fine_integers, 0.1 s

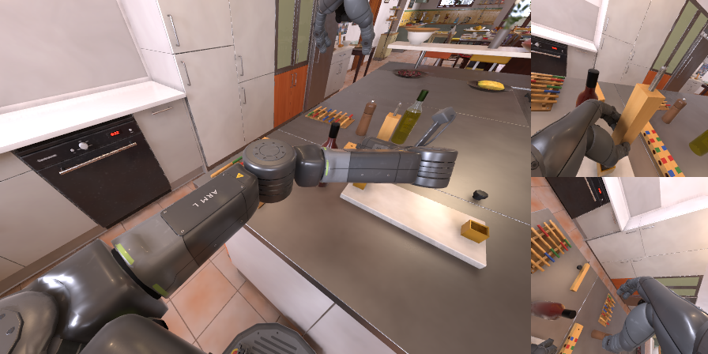R 571 40 447, 51 -26 -82, 46 89 1, 76, tips 15 1 124, 24 92 126, 6 92 125, -10 40 66, -21 39 59. L 648 -123 180, 78 -28 -56, -35 -94 -1, 24, tips 15 -28 124, 24 -67 125, 5 -67 125, -10 -42 56, -22 -42 51. Base. Head 21 40. Camera 98 29 497, 68 28 -68, 36 -93 -2
57071,4025,44683,6038,24661,-1835,7631,1472,100,12448,2401,9223,12565,612,9237,12519,-969,3989,6618,-2129,3905,5945,64786,-12323,17996,26020,-4750,13771,2428,1547,-2810,12377,2431,-6726,12490,532,-6749,12482,-996,-4248,5600,-2180,-4153,5066,0,0,0,3664,6975

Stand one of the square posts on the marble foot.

57058,4039,44689,6032,24657,-1853,7579,1539,166,12434,2392,9181,12555,608,9256,12520,-972,3992,6651,-2088,3916,5914,64729,-12146,17644,26062,-4699,13587,929,1747,-5210,11577,2295,-5436,12092,486,-5567,11988,-1009,-4273,5594,-2143,-4155,5055,1,20,1,3665,6975
